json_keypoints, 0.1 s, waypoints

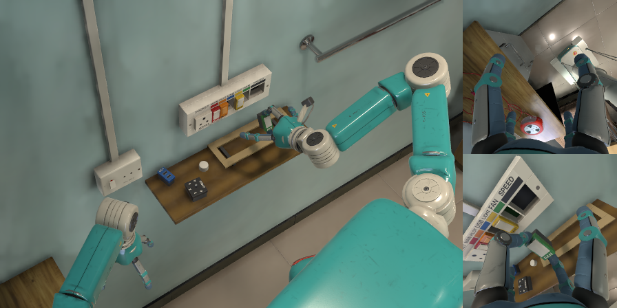R 491 -321 173, 86 -19 -48, -47 9 -88, 38, tips 0 -25 122, 76 0 122, 0 27 122, -76 0 122. L 477 175 110, 0 0 -100, 0 -100 0, 126, tips 0 73 123, 73 0 123, 0 -73 123, -73 0 123. Base. Camera -76 517 1431, 37 -45 -81, -73 -68 5
{"right": {"points": [388.1, -298.8, 230.6, 504.7, -324.2, 198.9, 477.4, -318.6, 147.6], "thumb": [0.0, -25.0, 122.1], "index": [75.7, 0.0, 121.9], "middle": [0.0, 26.8, 122.4], "ring": [-75.7, 0.0, 121.7]}, "left": {"points": [476.9, 175.1, 229.7, 476.7, 102.0, 109.7, 476.7, 248.1, 109.6], "thumb": [0.0, 72.7, 123.1], "index": [72.8, 0.0, 123.1], "middle": [0.0, -72.8, 123.1], "ring": [-72.8, 0.0, 123.1]}, "base": [0.0, 0.0, 0.000]}

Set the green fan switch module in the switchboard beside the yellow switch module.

{"right": {"points": [402.3, -288.6, 215.5, 521.2, -315.2, 220.7, 515.3, -313.9, 177.3], "thumb": [0.0, -0.2, 108.6], "index": [75.5, 0.0, 122.0], "middle": [0.0, -8.9, 100.6], "ring": [-75.4, 0.0, 122.4]}, "left": {"points": [476.1, 174.8, 229.4, 476.0, 101.8, 109.4, 476.0, 247.9, 109.4]}, "base": [0.0, 0.0, 0.001]}
